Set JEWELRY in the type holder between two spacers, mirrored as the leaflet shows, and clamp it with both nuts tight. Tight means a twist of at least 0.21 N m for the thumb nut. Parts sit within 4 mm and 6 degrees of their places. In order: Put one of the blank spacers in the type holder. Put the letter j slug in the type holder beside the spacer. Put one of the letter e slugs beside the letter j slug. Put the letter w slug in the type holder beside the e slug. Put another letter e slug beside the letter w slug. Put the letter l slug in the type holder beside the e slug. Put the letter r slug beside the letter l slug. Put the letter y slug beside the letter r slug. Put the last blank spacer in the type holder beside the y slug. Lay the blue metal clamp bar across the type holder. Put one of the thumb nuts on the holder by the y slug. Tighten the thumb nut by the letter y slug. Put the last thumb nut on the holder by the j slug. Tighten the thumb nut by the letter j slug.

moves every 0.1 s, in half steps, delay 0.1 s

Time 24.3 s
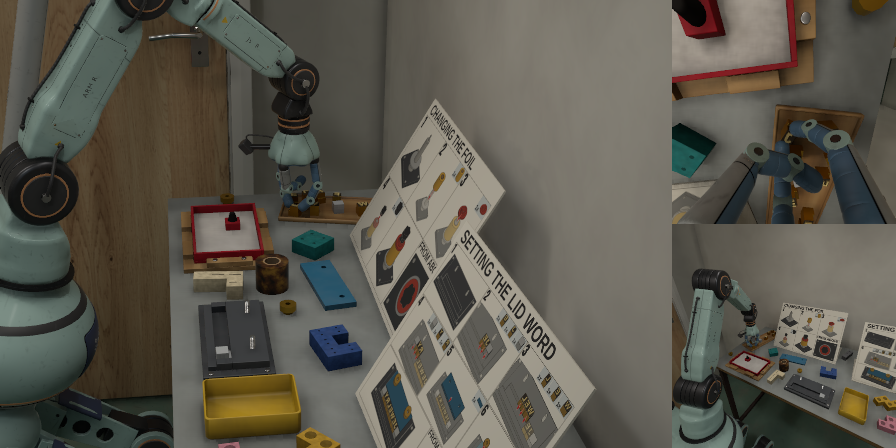C525 R480718739500600500547500588025t500529602i514508648m485506647e417606704

hold
hold
R500478500
R501452496
R504430476500510498500
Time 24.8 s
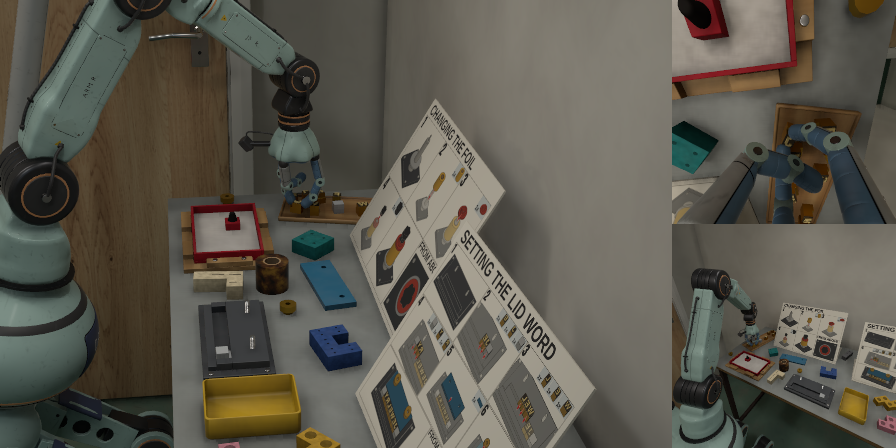C525 R480712738501600500548500588026t500528602i511508646m482510647e415605703

R510424451503522496500
R515446415503538492500
R518476385504550488500
R520492376504554486500
R518494373506556487500
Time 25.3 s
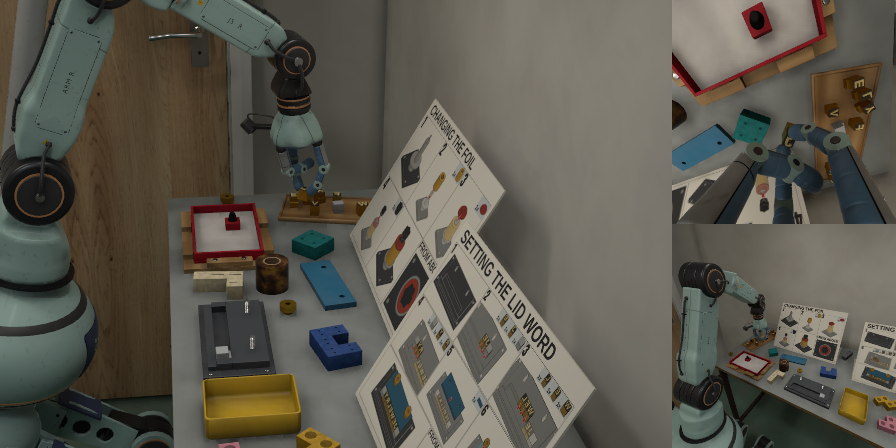C525 R484702714509600502576492565026t500529602i511508646m482510647e404598694

R512494372508560489500
R507494369510562489500
R500496370510562489500
R492498371512566490500
R484500372514568490500
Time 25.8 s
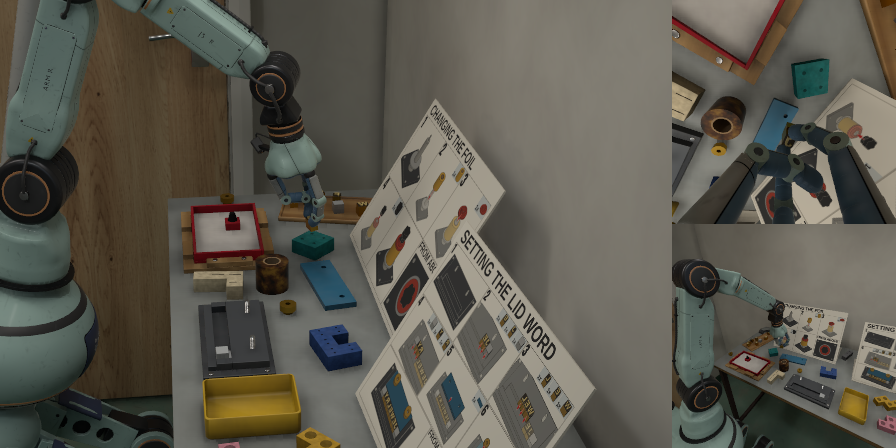C525 R485700679521598504597479510026t500529602i511508646m482510647e397596689

R478500373516568490500
R469502376519570493500
R459504374521572493500
R450506381521572493500
R442506383523574496500
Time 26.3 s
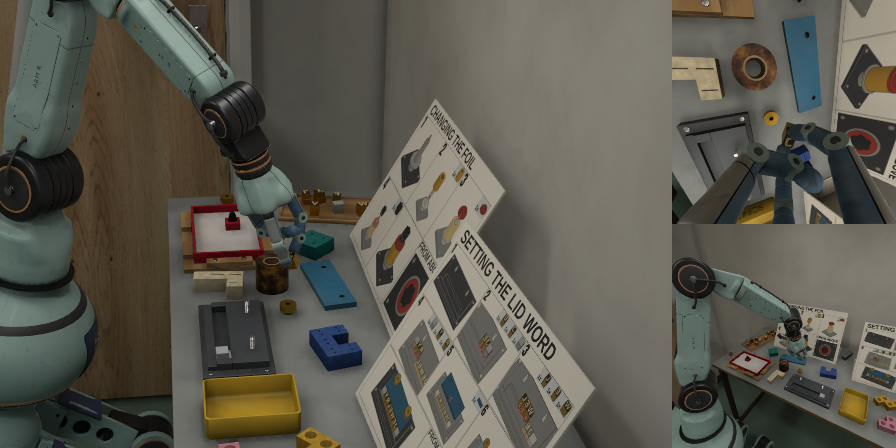C525 R475701645532595506579477444026t500528602i511508646m482510647e397596687

R434508390525572498500
R433510398525568498500
R438510409523562498500
R446510422520552499500
R457518440516540501500
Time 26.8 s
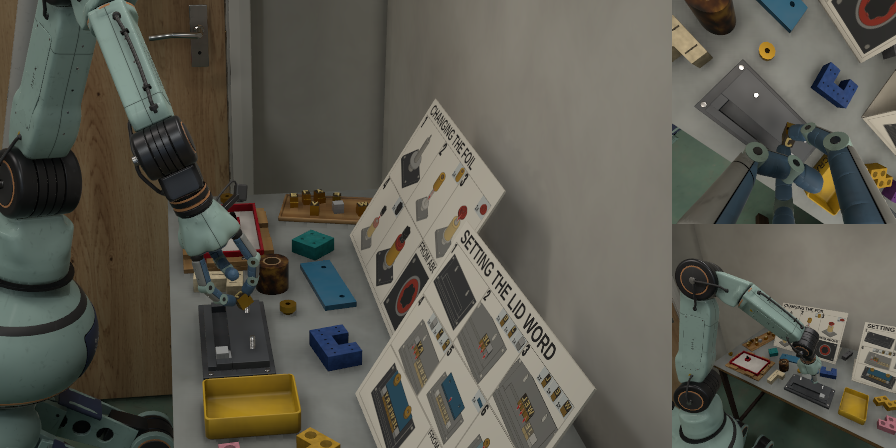C525 R458703619539592506531494405026t500529602i511508646m482510647e399597678

R468528458510530500500
R482532475506518501500
R492532489502508500500
R498526498
R500518500
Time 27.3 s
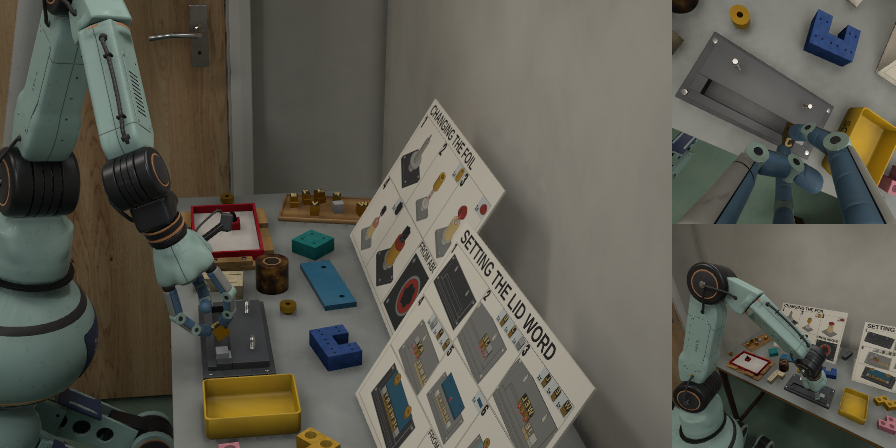C525 R454711612540592506517499401026t500529602i511508646m482510647e402599671

R500512500
R500508500
hold
hold
hold
R504498501503512505500
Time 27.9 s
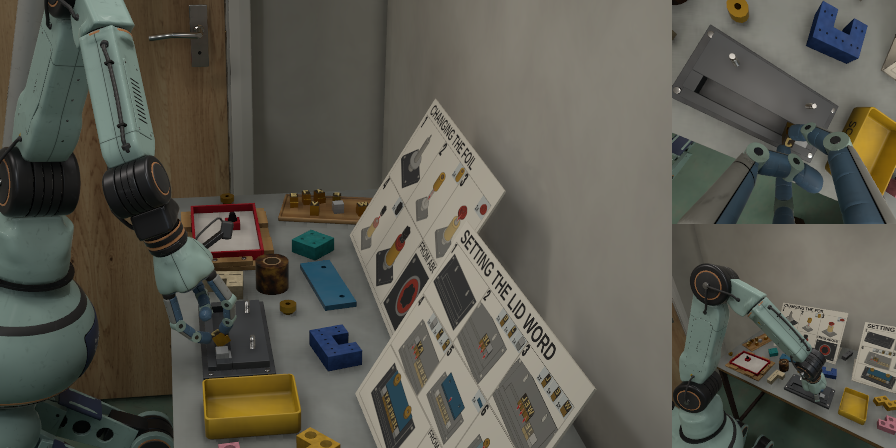C525 R454713612540592506517499401026t500529602i511508646m482510647e403599670

R506498499506522511500
R508498499506526513500
R506500499506524511500
R504504501503514505500
R502510500
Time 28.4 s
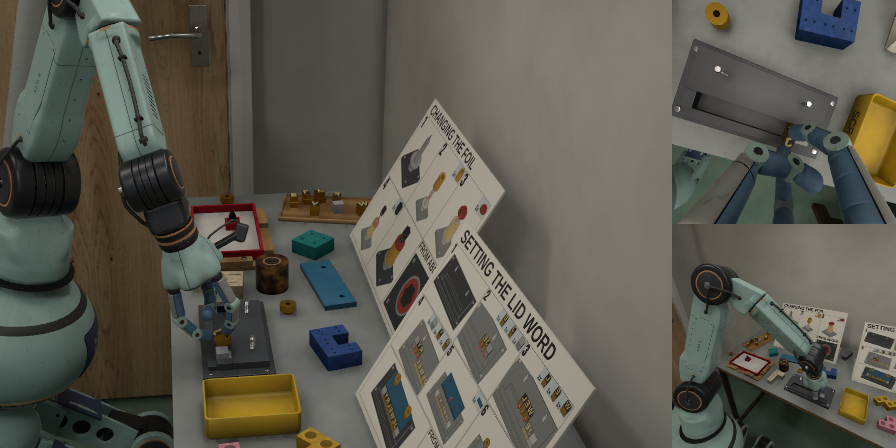C525 R455712612532595503497505400026t500528602i511508646m482510647e404600671

R500510500
R498508500500500500500
R496504499
R496502499
R500500500499500504500
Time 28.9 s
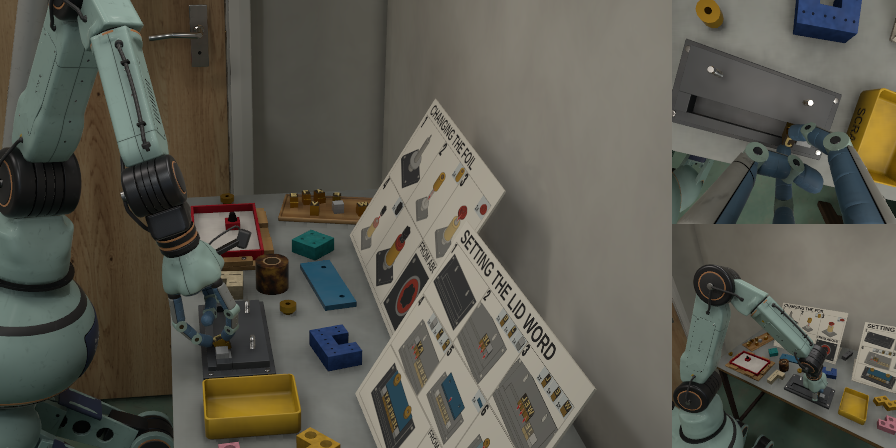C525 R455715612532595503496505400026t500529602i511508646m482510647e404600670

R504500501498500510500
R508502501497500522500
R512502502497500532500
R514504500494500536500
R514504498495500532500
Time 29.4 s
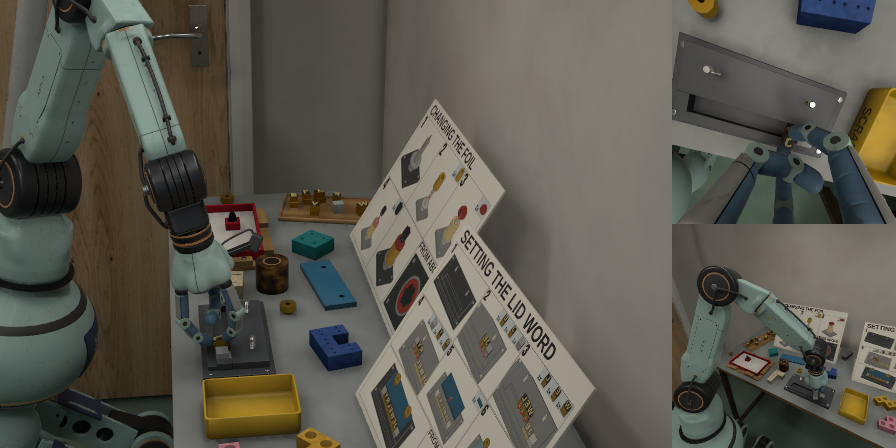C525 R456715612514599501496502400026t500529602i511508646m481510647e409602669

R509504497497500520500
R505504497499500508500
R502502498500500502500
hold
hold
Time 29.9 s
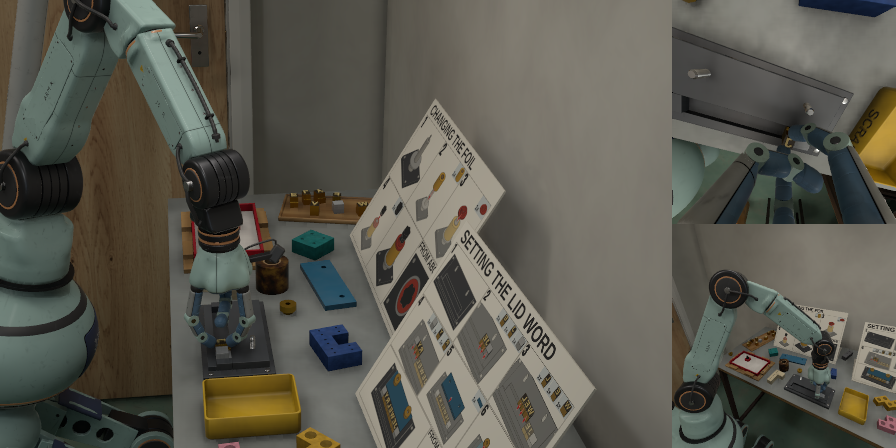C525 R457716611501600499495499400026t500529602i511509646m481510647e412604668

Ri507504499m498502499
Rm497503498
Ri507504499m496504498
Ri508504500m498502499
Ri504502501m501500501
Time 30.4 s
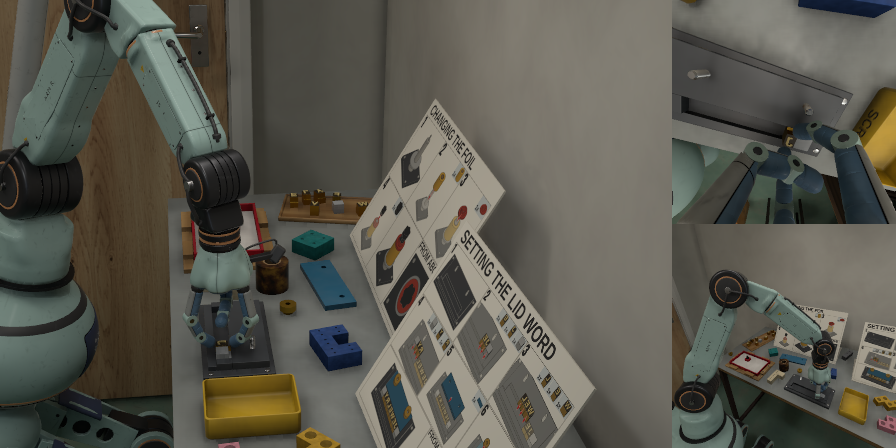C525 R457716611502600499496499400034t500528602i517512645m478513645e412604668

Ri501499501m502498501
Ri499498501m502498501
Ri499498501
hold
hold
R502476502
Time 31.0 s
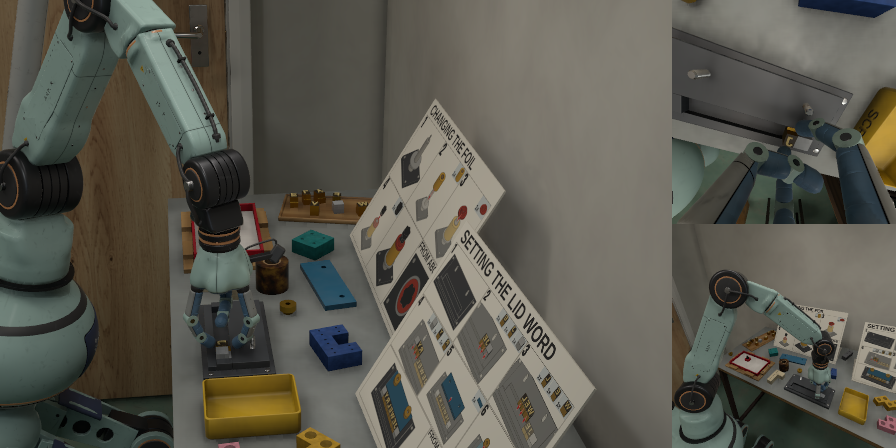C525 R457716611502600499496499400034t500529602i520512646m480512647e412604668

R507452509500492500500
R528448541498464500500
R551458575500432502500
R566474596500414502500
R572488605500406502500
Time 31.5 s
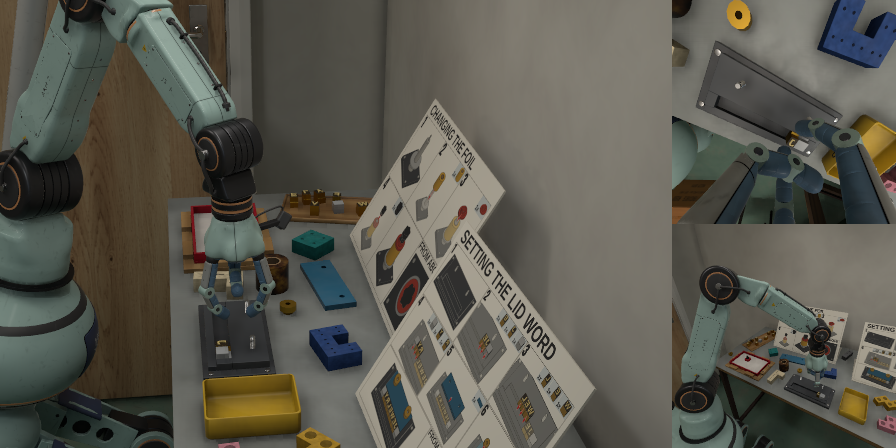C525 R465705623501600498531498405034t500529602i520512647m480512647e409601677

R571494611500400502500
R566496608500400500500
R558498608502398500500
R547498609502396500500
R536500605502398500500
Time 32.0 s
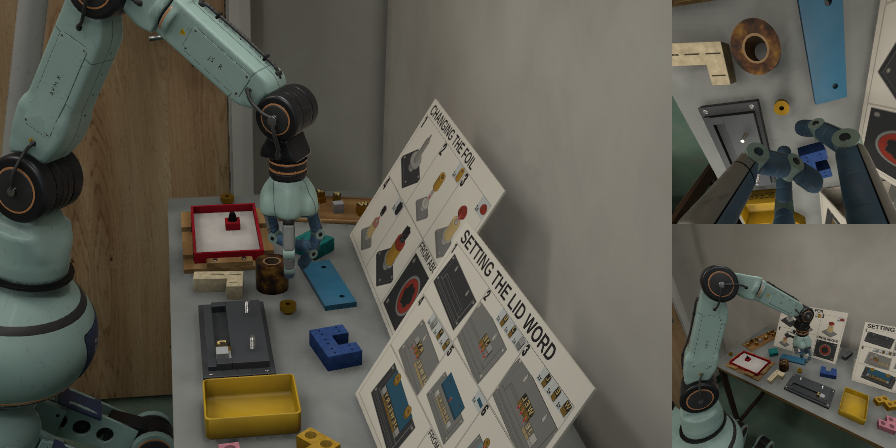C525 R483704652501600498595499470034t500529602i520512647m480512647e411601683

R528500606502398500500
R518500604502398500500
R510502603500398500500
R502502602500400500500
R498502601502400500500
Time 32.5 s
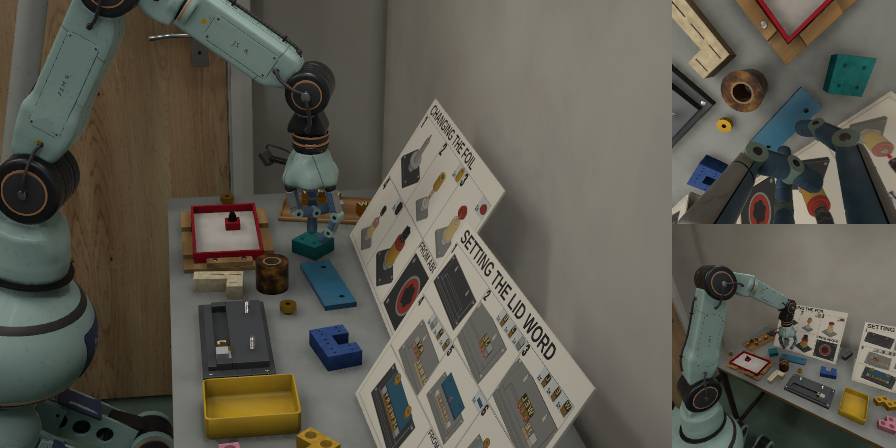C525 R489704681501600498578500563034t500529602i520512647m480512647e411601689

R494502598502400500500
R494502598502400500500
R492502600502398502500
R490502600502398502500
R489502597502398500500
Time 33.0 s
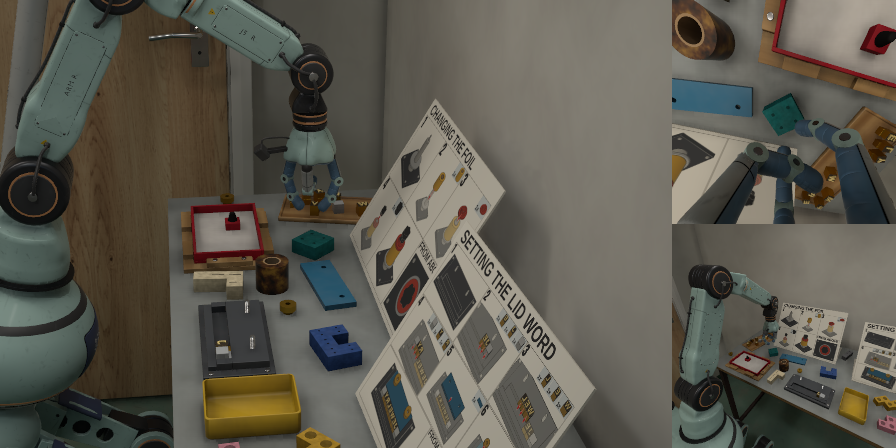C525 R487704709500600499491501600034t500529602i520512647m480512647e412602695

R487502597502400498500
R485504597502400500500
R485504597502398500500
R485504593502402500500
R484506589502408500500
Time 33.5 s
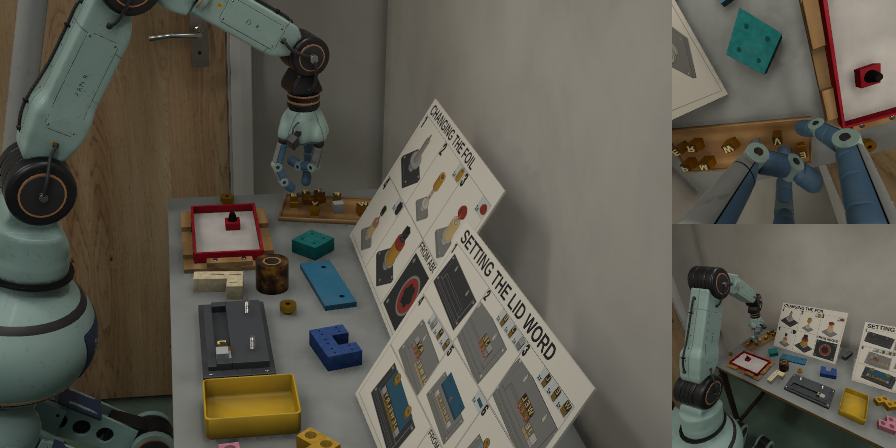C525 R483705739500600499409500540034t500529602i520512647m480512647e414604703

R486514573502424500500
R489524557502440500500
R495530534502464500500
R497532516502484500500
R499526506502494498500
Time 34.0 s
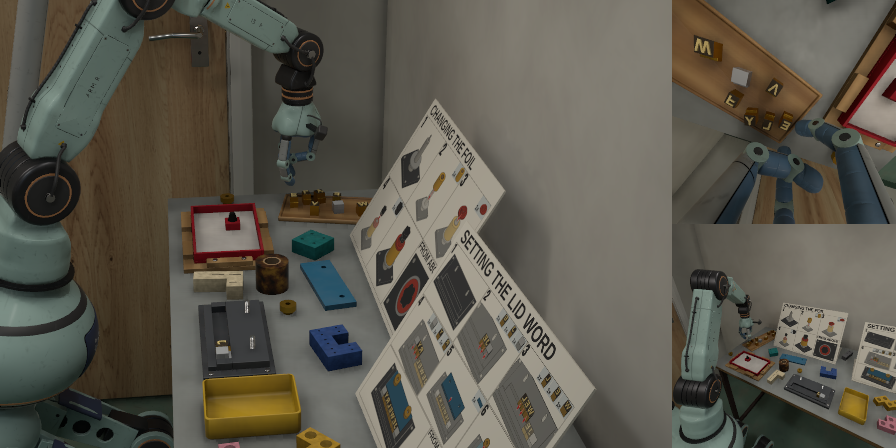C525 R481711752500600499400500494034t500528602i520512647m480512647e418608709

R500516502
R500506500500500500500
hold
hold
R504510501
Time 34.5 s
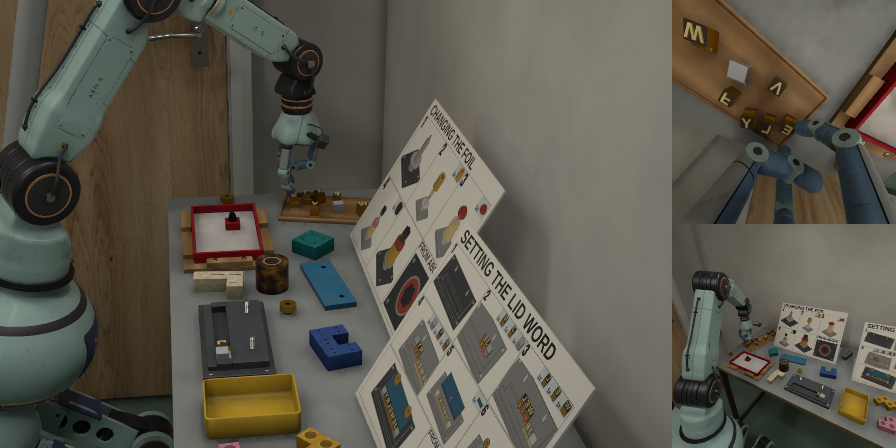C525 R481714752500600500400500492034t500529602i520512647m480512647e419608709

R508518503500498500500
R506520503
R502518500
R500514500
R500510500
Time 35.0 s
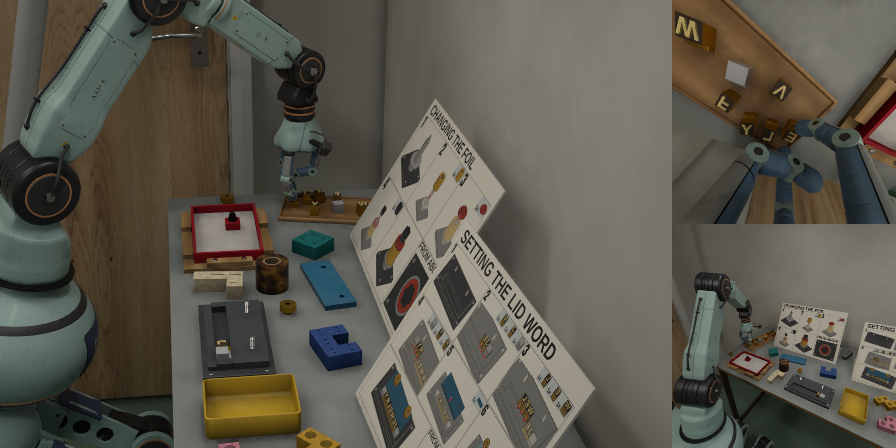C525 R482718753500600500400500491034t500529602i520512647m480512647e421610711

hold
hold
hold
Ri494496500m507496500
hold
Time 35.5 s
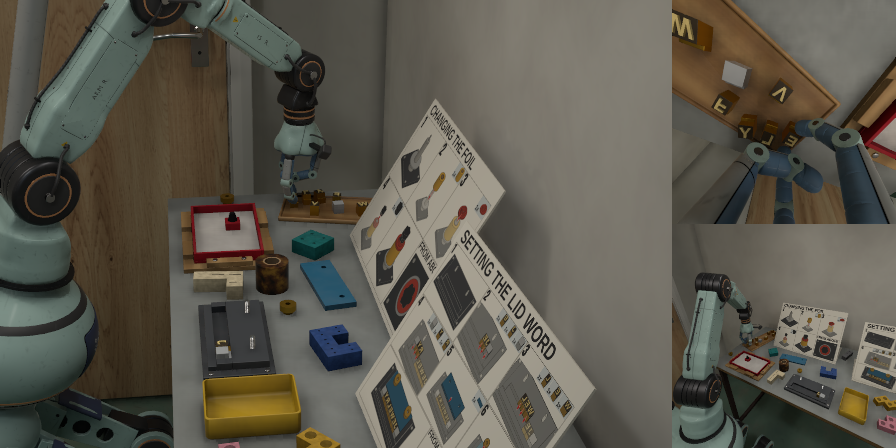C525 R482719753500600500400500491032t500529602i519511647m481511647e421610711

hold
Ri496498499m504498499
Ri494497499m505497499
Ri492497498m507497498
Ri490497497m509497497
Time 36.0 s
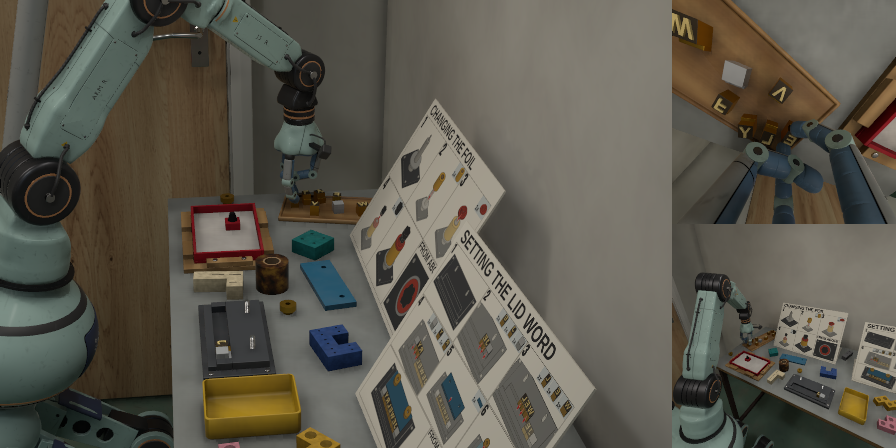C525 R482719753500600500400500491025t500528602i515507647m485507648e421610711

Ri489498497m510498496
Ri489498496m512499495
Ri488499495m513500494
R500502500
hold
hold
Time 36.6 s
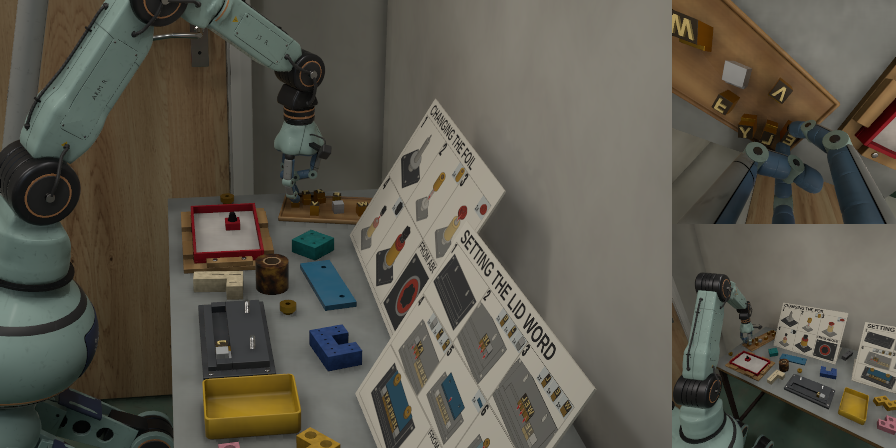C525 R482719753500600500400500491025t500529602i514507647m485507647e421610711

hold
R500478500
R500454498500502500500
R497430481500518498500
R494420459501540496500
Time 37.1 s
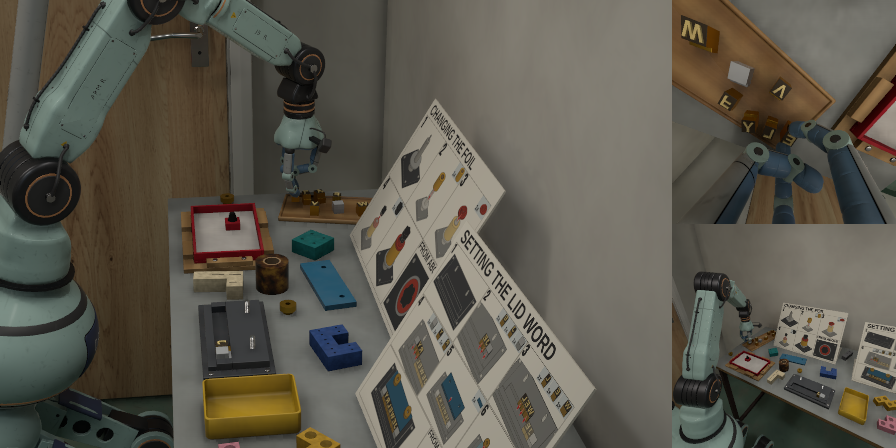C525 R482712752500600500400500494025t500529602i514507647m485507647e417607708

R493442432503566494500
R491474414503586494500
R491488405505596495500
R488492407507594495500
R489492405507594495500
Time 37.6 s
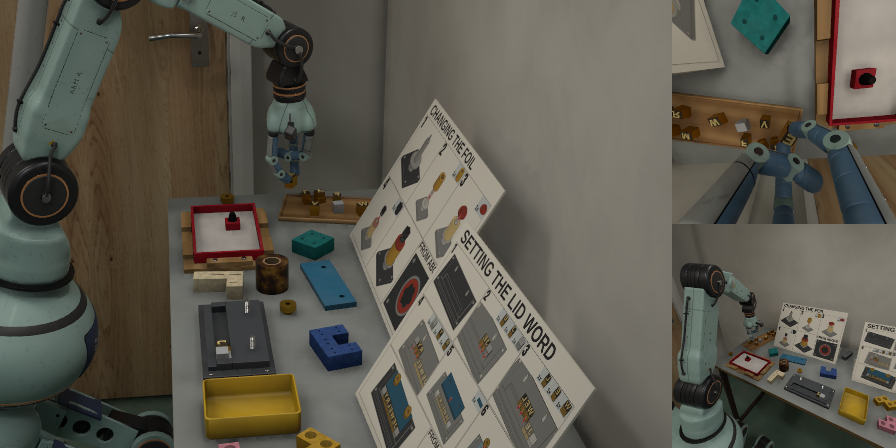C525 R479701729507600502427504569025t500529602i514507647m485507647e404599696

R487492403507596495500
R487492405509594495500
R487492405511596496500
R487494401513596496500
R487494403513594496500
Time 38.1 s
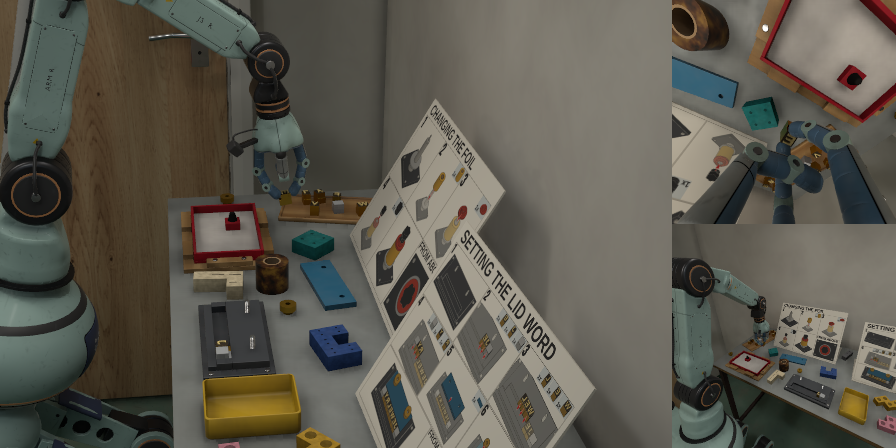C525 R475699701515599503511495599025t500528602i514507647m485507647e391595690

R485494402514596498500
R483494402516596499500
R483496400516594499500
R482498400516592499500
R480500400519594497500
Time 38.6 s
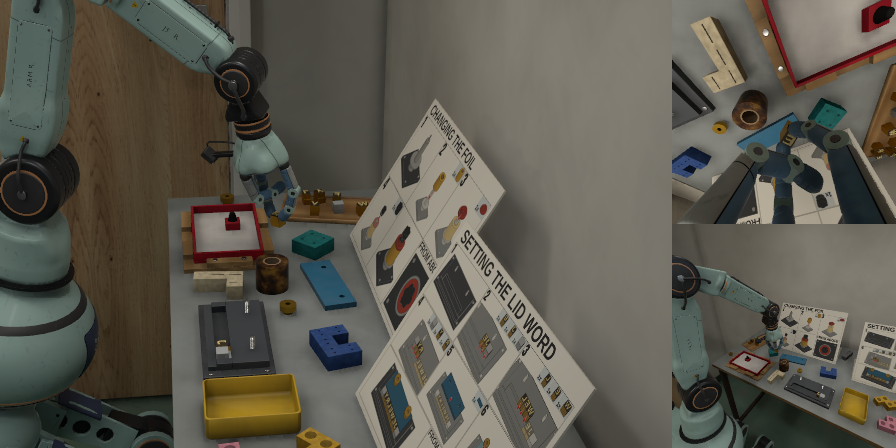C525 R471698674520598504585480549025t500529602i514507647m485507647e385594692

R477502401521592497500
R477504401523592498500
R474508399523592496500
R472510396525592496500
R469510400527588496500
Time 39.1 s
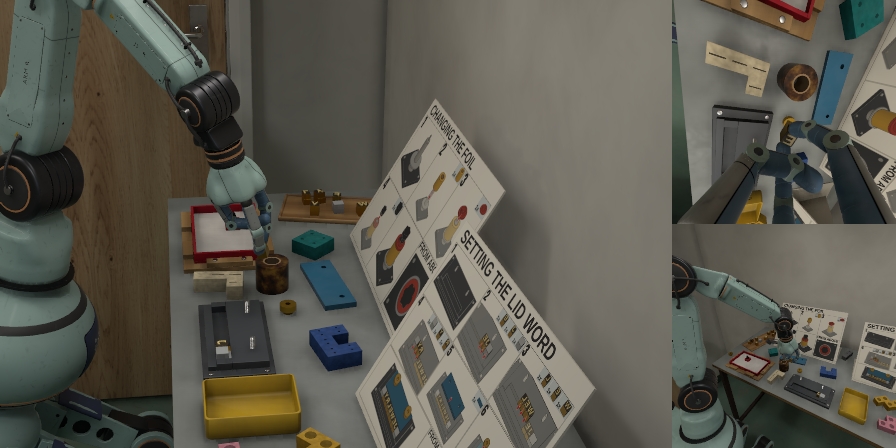C525 R464699649528596505592475469025t500529602i514507647m485507647e389594692

R469512402527586496500
R467514404527584494500
R471514414527574496500
R475514427523562498500
R481522442519548497500
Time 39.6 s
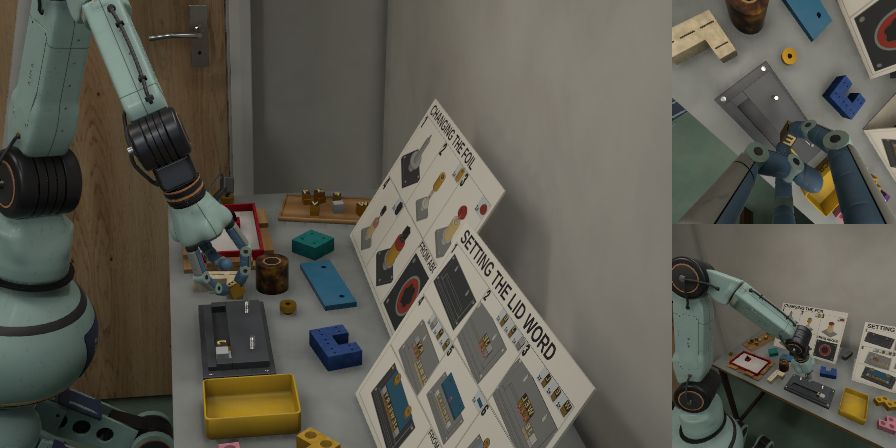C525 R456702624536593506542490410025t500528602i514507647m485507647e397596682

R487530457514536498500
R492532476508522499500
R495532491
R498526498500502500500
R500518500
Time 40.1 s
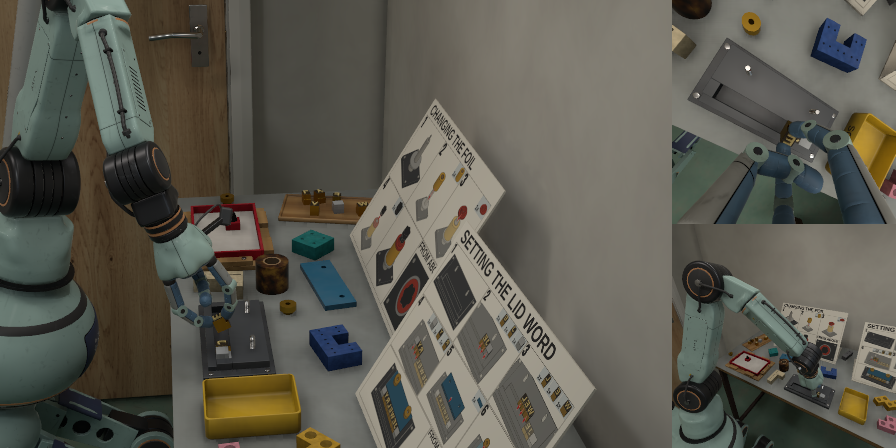C525 R453710616539592506519499402025t500529602i514507647m485508647e401598673

R500512500
R500508500
hold
hold
hold
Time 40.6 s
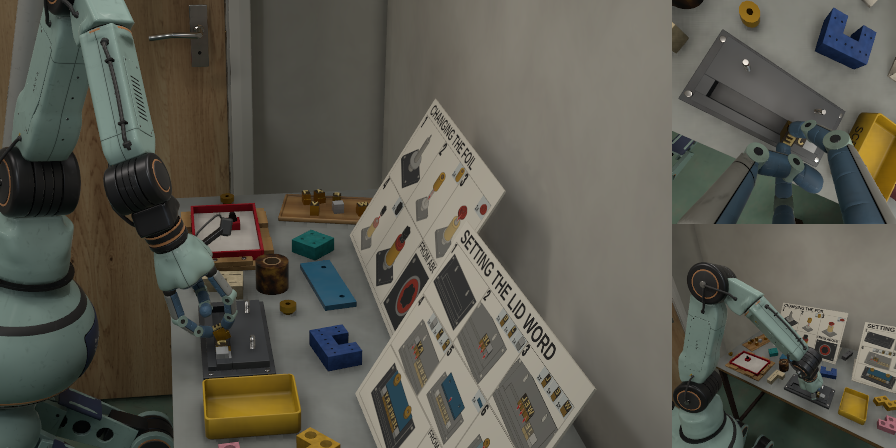C525 R453713616539592506519499402025t500529602i514507647m485508647e402599672

R502504498497508504500
R504508499497514508500
R502508500499510506500
R500508500
R496506497500502502500
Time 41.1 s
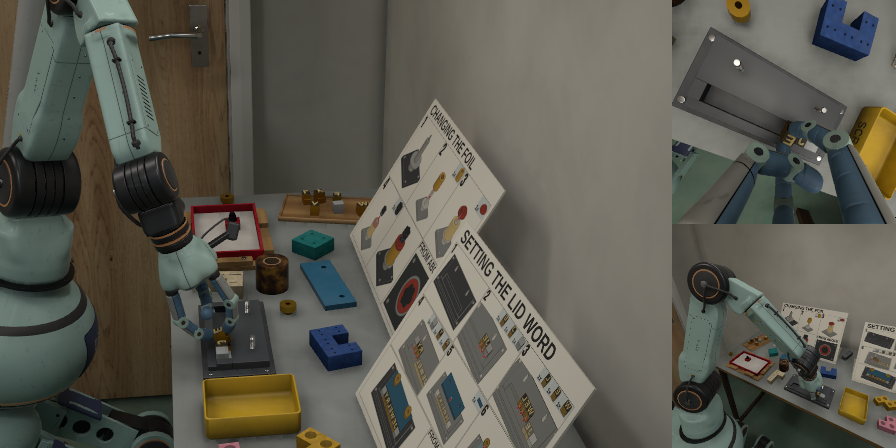C525 R453715615536593502512498401025t500529602i514507647m485508647e403599673

R496502499
R498500500499500504500
R502500500498500510500
R508500501497500520500
R512500502495498530500
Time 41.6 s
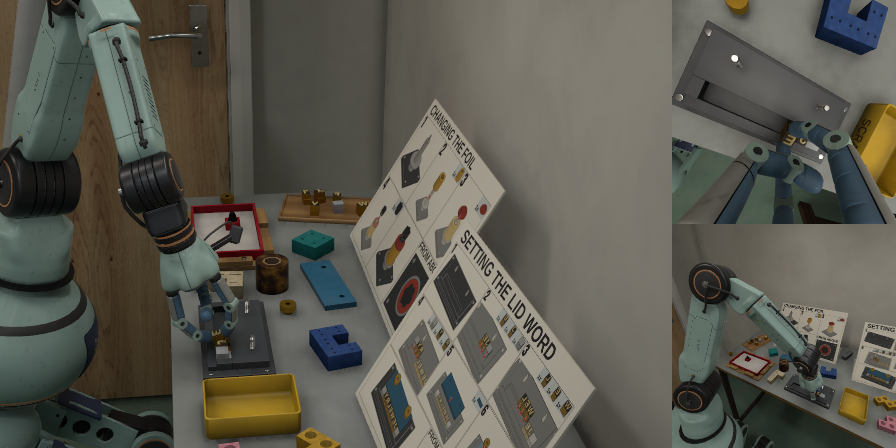C525 R453715615528596501512498401025t500528602i514507647m485508647e404599673

R514502502495500534500
R512504500495500534500
R509502497497500522500
R505502497
hold
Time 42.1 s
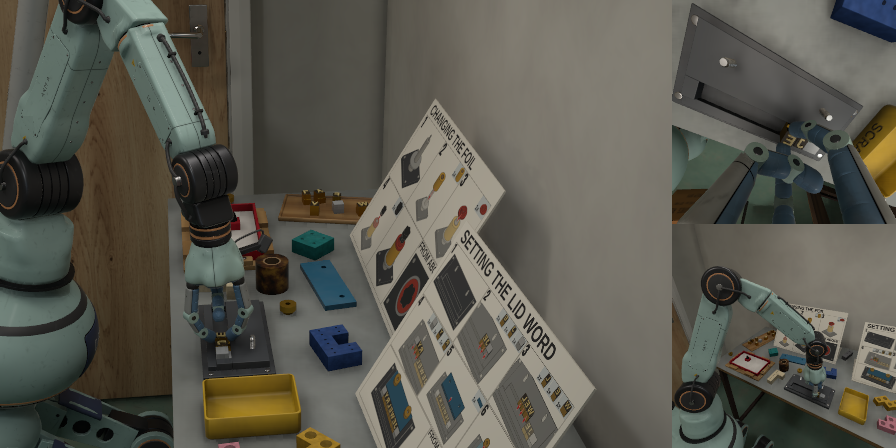C525 R455716615505600498512497401025t500529602i514507647m485508647e409602671

R502500500500500500500
hold
Ri499501499m502500500
Ri506504500m495504500
Ri507505499m492505499
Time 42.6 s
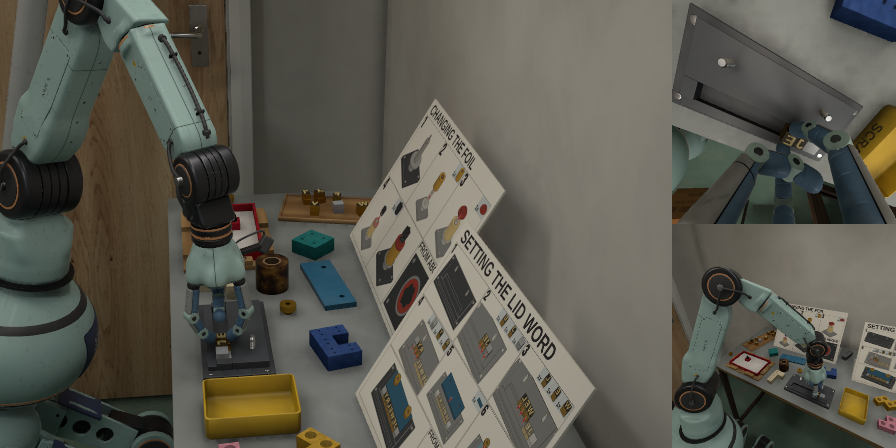C525 R455716615505600498512497401028t500529602i516508647m483509647e409602671

Ri507505498m493505498
Ri504502500m496503499
Ri500500501m500500501
Rm502499501
Ri498499500
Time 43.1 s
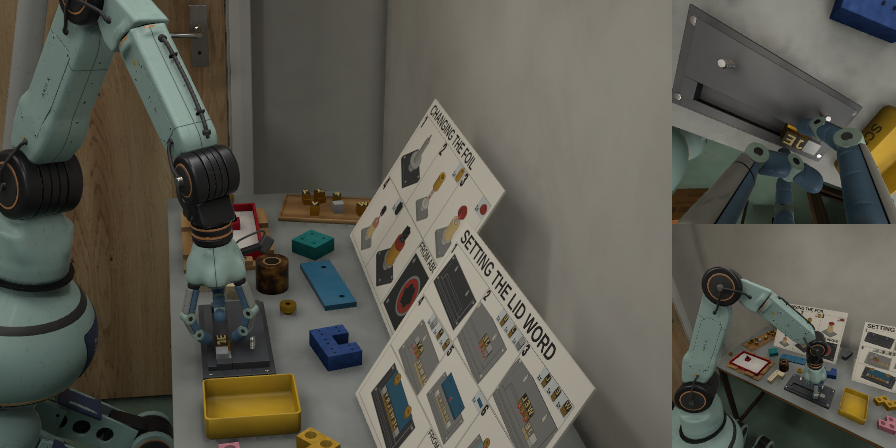C525 R455716615505600498512497401036t500528602i521512647m478512647e409602671

Rm502499500
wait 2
R500478500
R505454509500496500500
R524446538500482500500
R550454569498466502500
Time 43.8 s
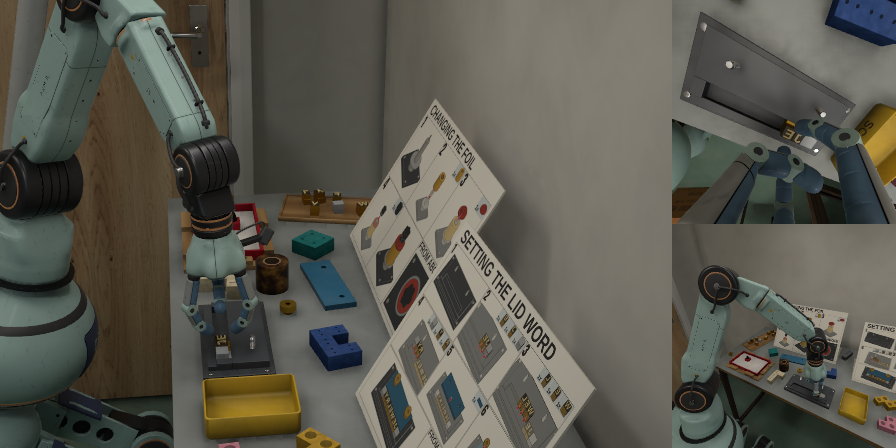C525 R456709617506600498515497401034t500528602i520511647m480511647e406600676

R566470592498454502500
R569484602498450502500
R570490604498448500500
R570492610500448500500
R561494611500450502500
